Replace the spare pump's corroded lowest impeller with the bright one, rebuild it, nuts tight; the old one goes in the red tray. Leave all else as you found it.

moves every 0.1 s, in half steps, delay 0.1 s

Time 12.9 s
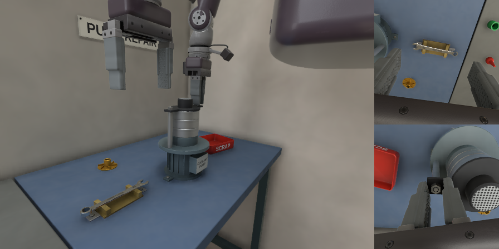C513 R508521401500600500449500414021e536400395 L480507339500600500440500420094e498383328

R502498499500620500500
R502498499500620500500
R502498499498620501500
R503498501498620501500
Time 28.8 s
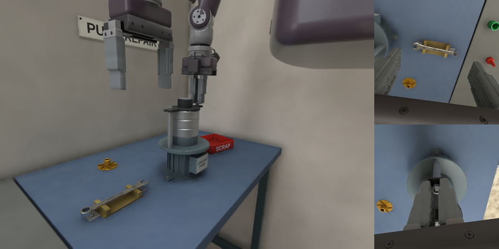C513 R509520402500600500593500465012e538400395 L480507339500600500440500420094e498383329

R500498496501380502500
R501498497501382502500
R502498496501382502500
R502498496500390500500
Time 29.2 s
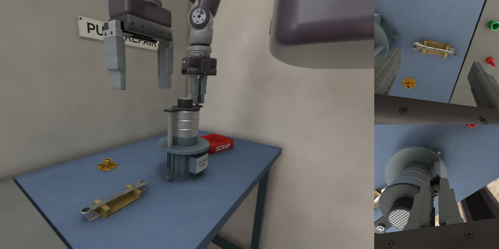C513 R508520402500600500587500550012e538400395 L480507339500600500440500420094e498383328

R502498496500430500500
R502498496500474500500
hold
hold
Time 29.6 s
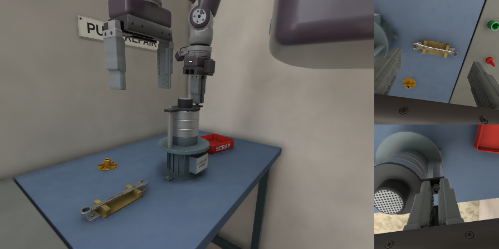C513 R508520402500600500558500582012e538399394 L480507339500600500440500420094e498383328

R502498499
hold
hold
hold
R503498498500530500510
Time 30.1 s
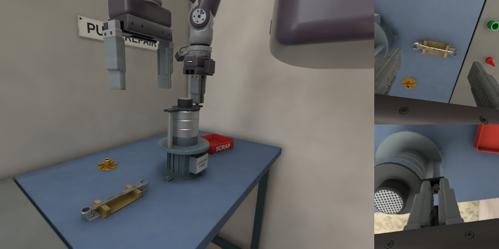C513 R508520402500600500558500581012e538400395 L480507339500600500440500420094e498383328

R502500496500564500509
R502500496498592501500
R502498499498610501500
R503498501500618500500
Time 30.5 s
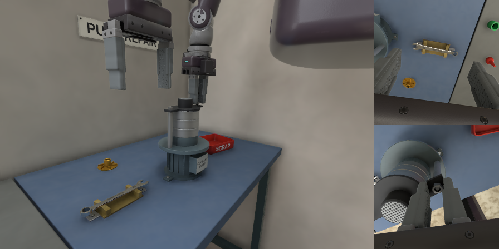C513 R508520401500600500586500551021e538400394 L480507339500600500440500420094e498383328

R503498501500620500500
R502498499500620500500
R502498499498620501500
R502500499498620501500
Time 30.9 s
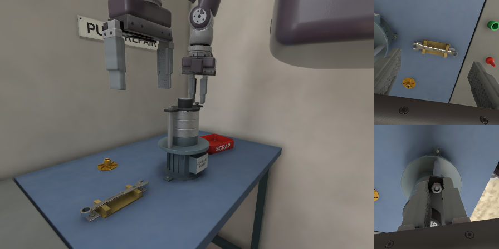C513 R508520401500600500594500465021e538400394 L480507339500600500440500420094e498383328

R503500501500620500500
R503498501500620500500
R502498499498620501500
R502498499498620501500
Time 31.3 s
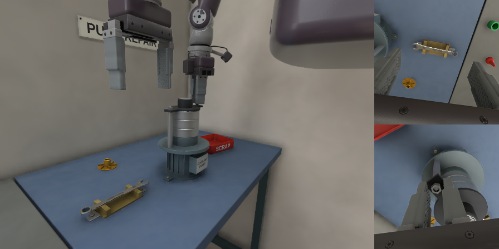C513 R508520402500600500532500405021e538400394 L480507339500600500440500420094e498383329

R503498501498620501500
R503498501500620500500
R503500498500620500500
R503500498498620501500
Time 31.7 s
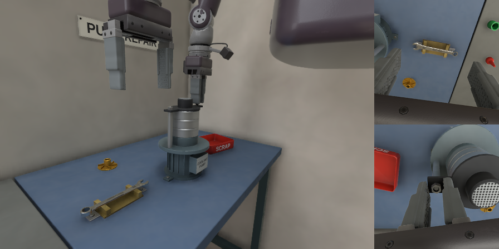C513 R508520402500600500445500416021e538400394 L480507339500600500440500420094e498383329

R502498499498620501500
R502498499498620501500
R502498499500620500500
R503498501500620500500
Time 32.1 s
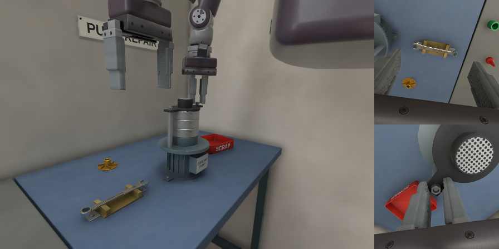C513 R508520401500600500400500490021e538400394 L480507339500600500440500420094e498383328

R503498501500612500500
R502498499498570501500
R502498499500526500500
hold
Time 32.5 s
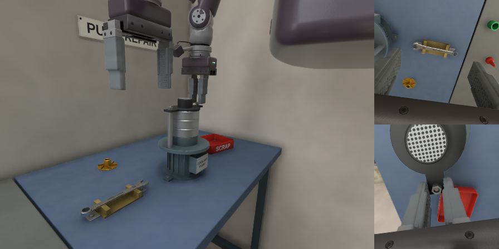C513 R508520401500600500420500560021e538400394 L480507339500600500440500420094e498383328

hold
R502500499501492502479
R503500501501480502500
R504498500500442500500
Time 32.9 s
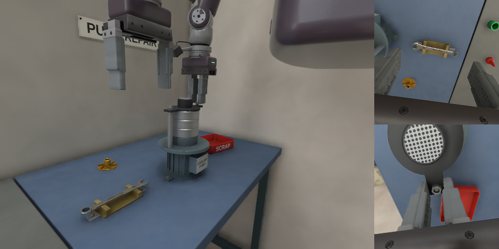C513 R508520401500600500420500561015e538400394 L480507339500600500440500420094e498383328

R503498501500404500500
R503498501500386500500
R503498501500382500500
R503498501500382500500
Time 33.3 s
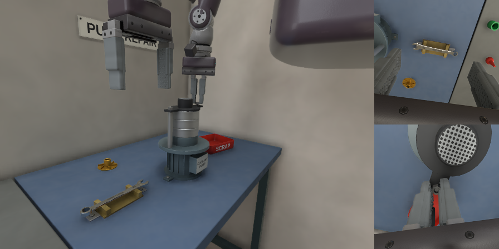C513 R508520401500600500400500504012e538400394 L480507339500600500440500420094e498383328

R501498502502382499500
R500498500503382501500
R500498500503384501500
R500498500502384499500
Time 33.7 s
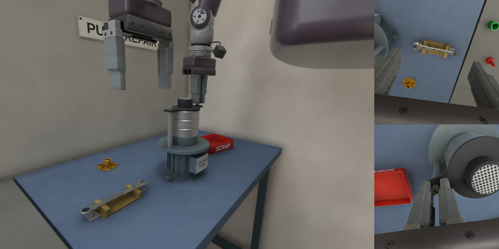C513 R509520401500600500433500425012e538400394 L480507339500600500440500420094e498383329

R500498500502382499500
R499498498503382501500
R499498498501382502500
R499498498501382502500
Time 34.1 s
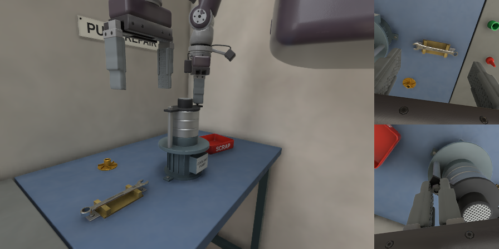C513 R509520402500600500514499401012e538400395 L480507339500600500440500420094e498383329

R499498498503382501500
R498498497503382501500
R500498496501382502500
R500498496501382502500
